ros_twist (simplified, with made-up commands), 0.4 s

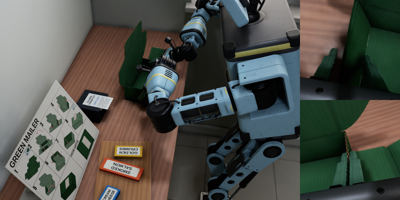R 436 -291 897, 84 -18 -51, -21 -98 0, 2. L 454 -56 890, 46 -10 -88, -23 -97 -1, 46. Base. Camera 314 1189 1982, 6 -74 -67, -100 -10 2

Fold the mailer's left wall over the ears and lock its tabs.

right_twist: {linear: {x: 0.000, y: 0.000, z: 0.000}, angular: {x: 0.00, y: 0.00, z: 0.00}}
right_gripper: {position: 0.000}
left_twist: {linear: {x: 0.001, y: 0.005, z: -0.005}, angular: {x: 0.00, y: 0.00, z: 0.00}}
left_gripper: {position: 0.046}
cmd_vel: {linear: {x: 0.000, y: 0.000}, angular: {z: 0.000}}
